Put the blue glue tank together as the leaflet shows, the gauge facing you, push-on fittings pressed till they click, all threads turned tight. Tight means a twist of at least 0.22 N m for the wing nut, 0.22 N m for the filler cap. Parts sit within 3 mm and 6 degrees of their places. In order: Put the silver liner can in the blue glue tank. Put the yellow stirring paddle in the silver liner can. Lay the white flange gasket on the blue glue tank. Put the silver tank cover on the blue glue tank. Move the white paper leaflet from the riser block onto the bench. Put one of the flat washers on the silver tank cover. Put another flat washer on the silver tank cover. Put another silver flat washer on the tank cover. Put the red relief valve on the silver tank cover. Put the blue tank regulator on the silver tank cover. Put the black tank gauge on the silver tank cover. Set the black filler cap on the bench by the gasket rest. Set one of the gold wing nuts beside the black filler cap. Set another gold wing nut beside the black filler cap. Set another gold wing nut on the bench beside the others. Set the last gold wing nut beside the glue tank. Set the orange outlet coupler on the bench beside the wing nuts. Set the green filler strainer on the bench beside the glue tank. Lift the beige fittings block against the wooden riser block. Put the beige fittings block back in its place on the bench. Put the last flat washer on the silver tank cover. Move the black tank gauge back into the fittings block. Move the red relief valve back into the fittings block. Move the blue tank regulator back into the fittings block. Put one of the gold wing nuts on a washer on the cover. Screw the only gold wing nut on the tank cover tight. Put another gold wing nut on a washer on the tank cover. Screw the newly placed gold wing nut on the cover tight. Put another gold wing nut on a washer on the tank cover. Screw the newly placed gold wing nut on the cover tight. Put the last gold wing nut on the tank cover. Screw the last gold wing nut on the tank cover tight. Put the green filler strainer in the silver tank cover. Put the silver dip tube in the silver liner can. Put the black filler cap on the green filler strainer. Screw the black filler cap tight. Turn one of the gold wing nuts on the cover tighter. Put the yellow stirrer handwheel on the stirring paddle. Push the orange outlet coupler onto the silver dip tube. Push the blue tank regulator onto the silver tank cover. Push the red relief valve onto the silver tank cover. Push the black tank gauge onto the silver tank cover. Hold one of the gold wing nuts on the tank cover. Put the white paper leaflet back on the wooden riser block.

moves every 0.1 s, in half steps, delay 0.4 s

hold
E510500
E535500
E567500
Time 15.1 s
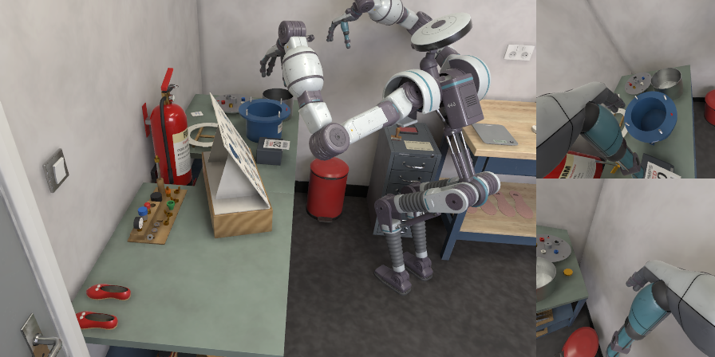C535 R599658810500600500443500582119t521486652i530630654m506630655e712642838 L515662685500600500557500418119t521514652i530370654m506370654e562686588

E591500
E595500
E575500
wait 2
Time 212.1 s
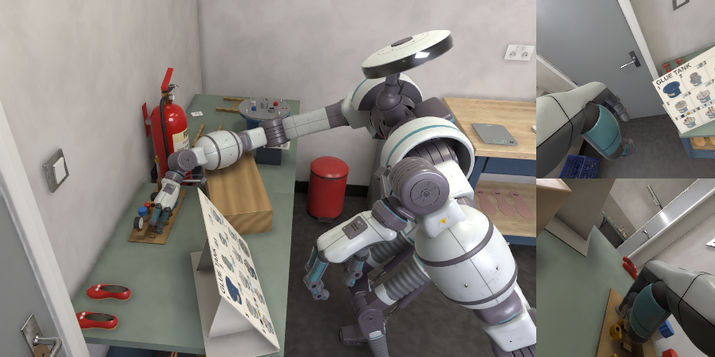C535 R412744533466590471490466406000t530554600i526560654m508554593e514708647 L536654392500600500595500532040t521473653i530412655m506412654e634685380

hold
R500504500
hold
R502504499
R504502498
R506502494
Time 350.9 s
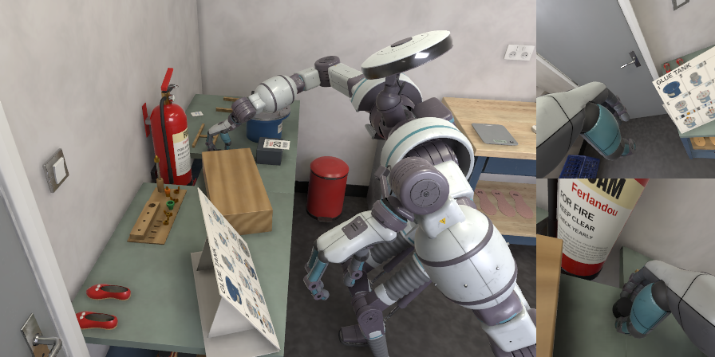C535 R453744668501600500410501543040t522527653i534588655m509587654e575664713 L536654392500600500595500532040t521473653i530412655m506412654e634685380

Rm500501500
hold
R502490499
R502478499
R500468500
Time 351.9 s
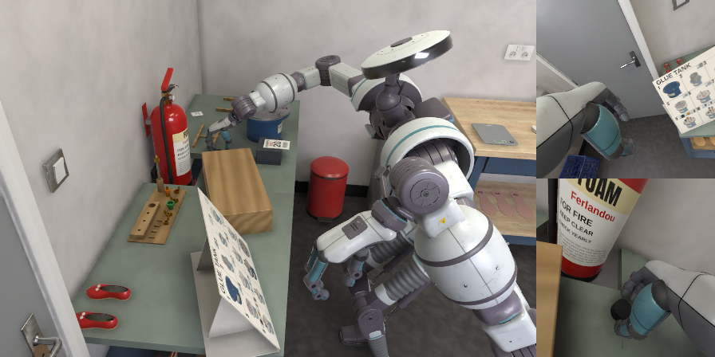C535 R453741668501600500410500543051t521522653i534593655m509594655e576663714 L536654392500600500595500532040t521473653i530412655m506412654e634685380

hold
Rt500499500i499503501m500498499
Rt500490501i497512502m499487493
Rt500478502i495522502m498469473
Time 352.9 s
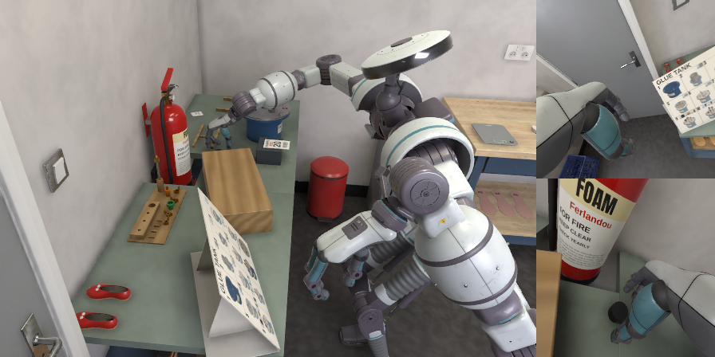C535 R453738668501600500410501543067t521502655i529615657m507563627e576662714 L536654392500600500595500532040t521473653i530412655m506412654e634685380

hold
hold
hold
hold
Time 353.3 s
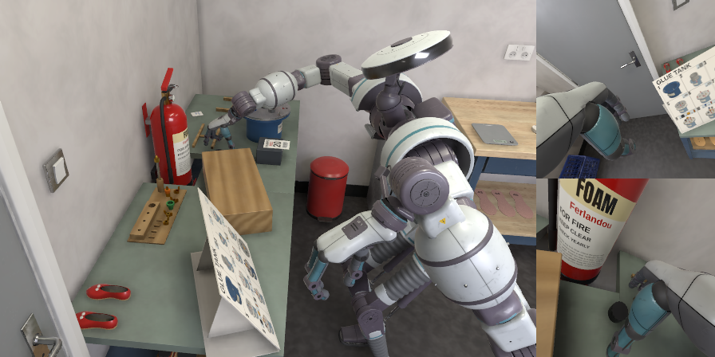C535 R453738668501600500410501543085t521486652i522630653m508554597e576662714 L536654392500600500595500532040t521473653i530412655m506412654e634685380

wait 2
R500472496t500502501i499491502
R498444488t500506501i499487502
R496418468501500502500t500509501i500486501
R497412445501502502500t500511501i500488500
R499418419501502502500t500511501i500490500
R503434402501504502500i500489500e446508482
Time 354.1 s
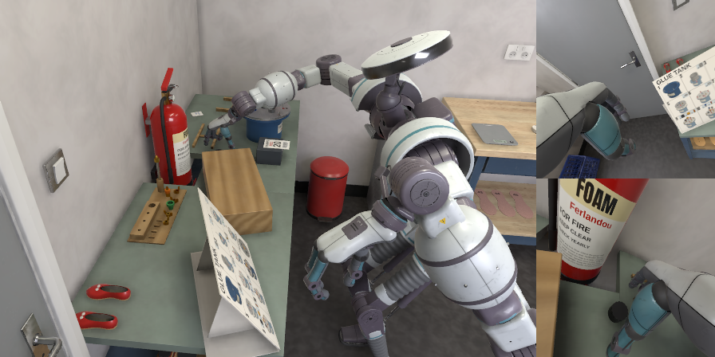C535 R453736668501600500410501543085t521486652i522628653m509554593e576662714 L536654392500600500595500532040t521473653i530412655m506412654e634685380

R505452392501504502500t500504498i500489500
R504458388502504504500t500506499i500489500
R503466384502504504500t500509500i500489500
R500470384502506504500t500510500i501489500e408524453
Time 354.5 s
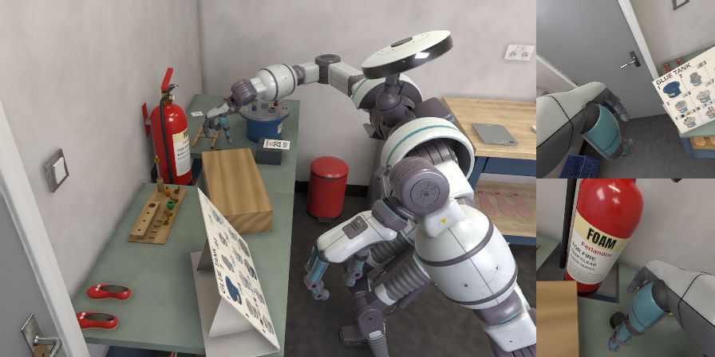C535 R452721660499600500410499544066t521497655i521612654m509554593e572662713 L536654392500600500595500532040t521473653i530412655m506412654e634685380

R488476383502506504500t500511500i501489500e401526445
R476482383502506504500t500511500i501489500e395528434
R458492391502506504500t500511500i501489500e393528422
R440502400502506504500t500511500i501489500e397526417
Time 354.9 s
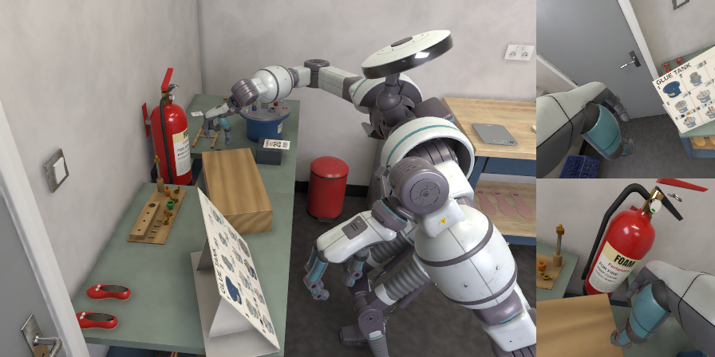C535 R454710635496600502412496547049t521506653i521597655m509554593e558666707 L536654392500600500595500532040t521473653i530412655m506412654e634685380

R422518417502506504500t500511500i500496500e410524419
R413534434502504504500t500511500i500496500
R408552457502504504500t500511500i500498500
R412570473t500511500
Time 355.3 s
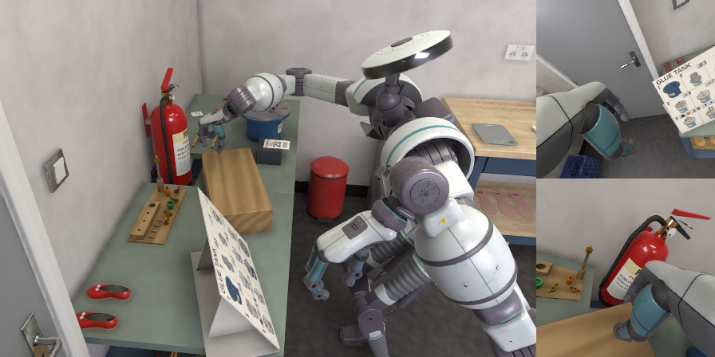C535 R449706612493600503414493551029t521519653i523583655m509554593e537671694 L536654392500600500595500532040t521473653i530412655m506412654e634685380

R425586489500502504500t500502499i500497499e480534463
R443592497t501504499i501493499m500500497e491532475
R468582504t500502500i500499500m499500500e500530488
R484560504e503524494
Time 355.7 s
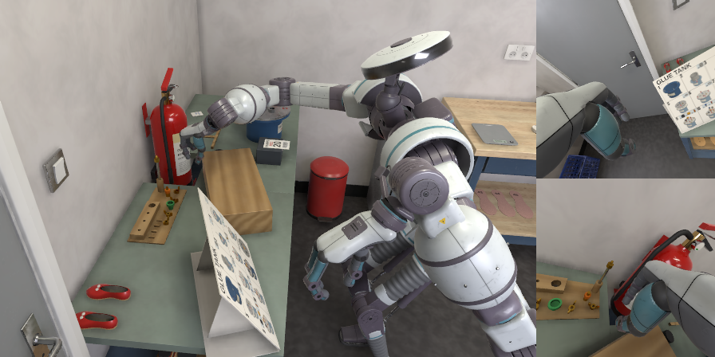C535 R432712597492600505416491554013t521532653i523577655m509554593e521676678 L536654392500600500595500532040t521473653i530412655m506412654e634685380

R496534505t500500501m500500502
Rt500502499i500498499m500500499
Rt500502500i500501500m501500500
hold
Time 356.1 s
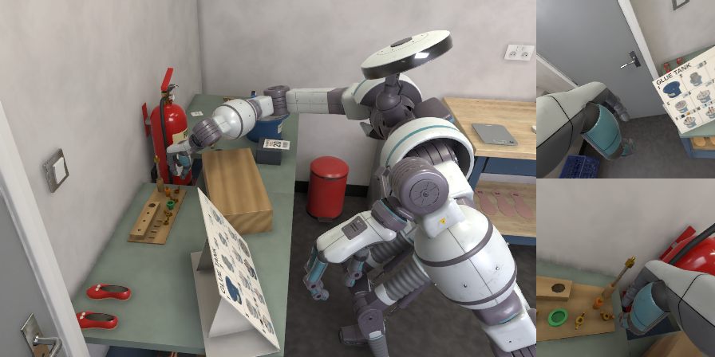C535 R420729596491599505417490555005t522538653i524572654m509554591e517683671 L535654392500600500595500532040t521473653i530412655m506412654e634685380

R500504500m500500501
R498524501
R496546502
R499552503
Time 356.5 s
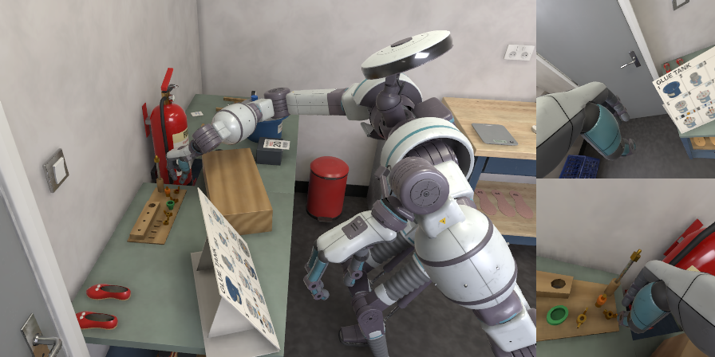C535 R419733596490599505417489554004t522540653i524573654m508554592e518685671 L536654392500600500595500532040t521473653i530412655m506412654e634685380

R499540503
R500520500
hold
hold
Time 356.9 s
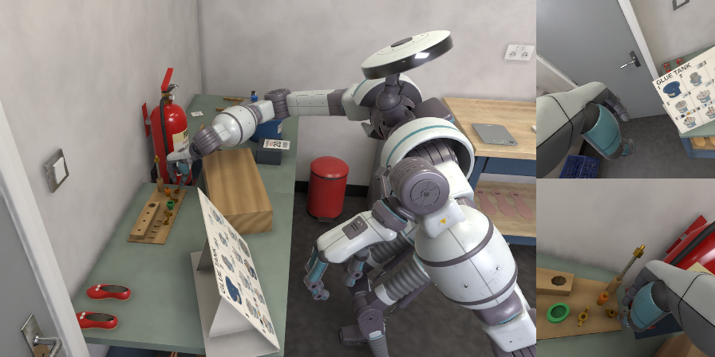C535 R419737596490599505417489554004t522541653i524575655m509554593e519687671 L536654392500600500595500532040t521473653i530412655m506412654e634685380

Rt500502500
Rt499505500i500497501
hold
Rt500505500i501495500
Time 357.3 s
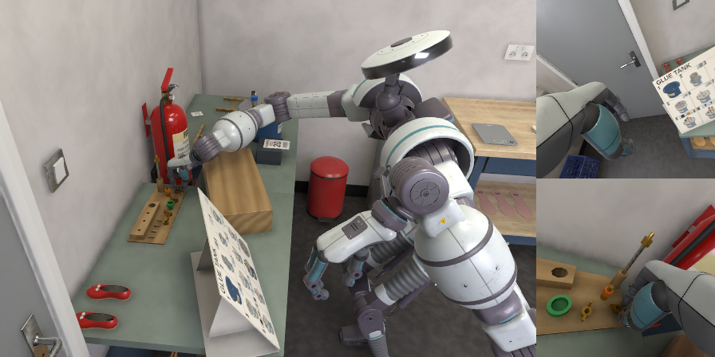C535 R419743596490599505417489554004t522541653i524575655m509554593e519689670 L536654392500600500595500532040t521473653i530412655m506412654e634685380

Rt500505500i501493500
Rt500505500i501493500
Rt500505500
Rt501504499i501495498m500500499
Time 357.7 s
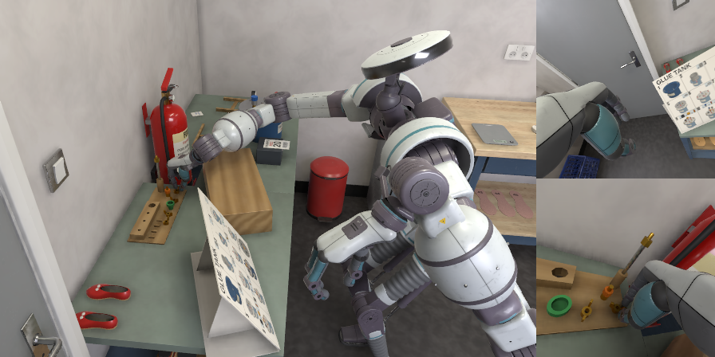C535 R419743596490599505417489554000t521544653i524573656m508554593e519689670 L536654392500600500595500532040t521473653i530412655m506412654e634685380

Rt501508497i501491496m500500496
Rt502512495i502488495
Rm500500496
R500496500t501512496i502487496m500500496
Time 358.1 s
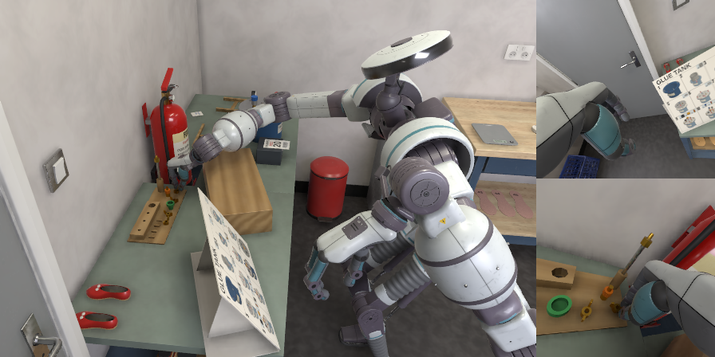C535 R419743596490599505417489554000t521548654i525569656m508554593e519689670 L536654392500600500595500532040t521473653i530412655m506412654e634685380

R500472500m500500496e495482503
R504446500m500500496e496472509
R523422496500496500500e501466518
R547416490500492500500t502512496m500500496e510468526
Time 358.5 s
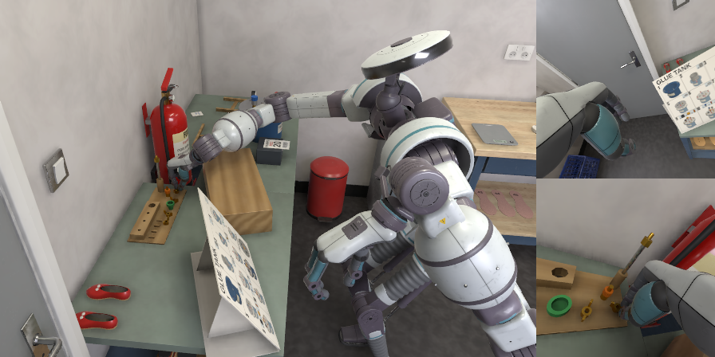C535 R419743596490599505417489554000t521549653i525568655m509554589e519689670 L536654392500600500595500532040t521473653i530412655m506412654e634685380

R569416489500490500500e516466532
R584426490500490500500m500500496
R592438497499488498500
R597442506499486498500m500501497
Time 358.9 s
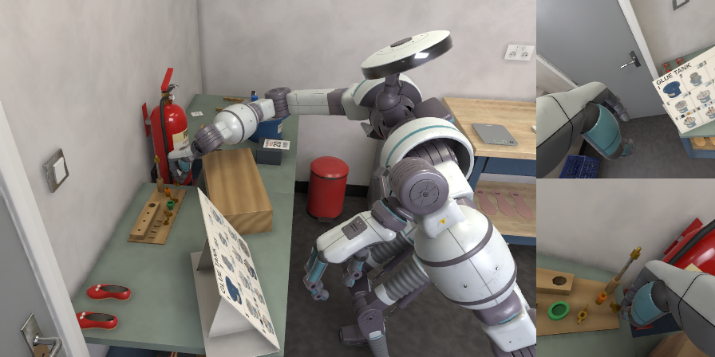C535 R422731596490599505416489553000t521549653i525567655m509554584e519685672 L535654392500600500595500532040t521473653i530412655m506412654e634685380

R594444526501482497500e555464563
R589446542501480497500e570456573
R571448566499480498500e588452581
R550454587499478498500e606452585
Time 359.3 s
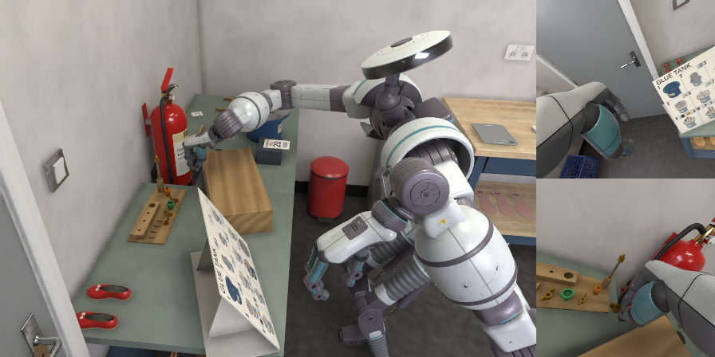C535 R436718594488599504413488547000t521549653i525567655m509555580e524679680 L536654392500600500595500532040t521473653i530412655m506412654e634685380

R525464603499476498500e619452583
R506472611499476498500e617450570
R489488613499476498500
R480498614500476500500
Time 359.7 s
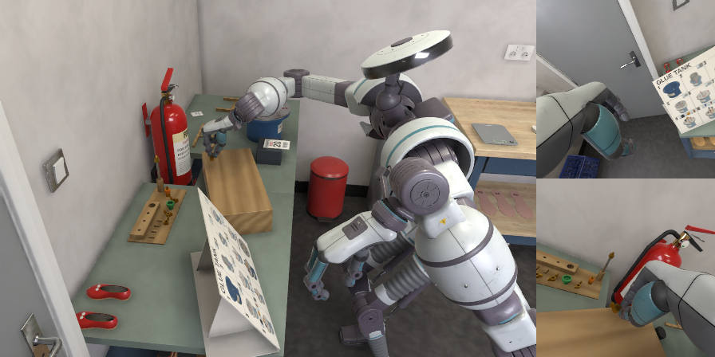C535 R454707602488599503407488535000t521549653i525567655m509555578e538671694 L536654392500600500595500532040t521473653i530412655m506412654e634685380

R477516611498478501500
R476532605498480501500
R479558594500482500500
R484578579500484500500
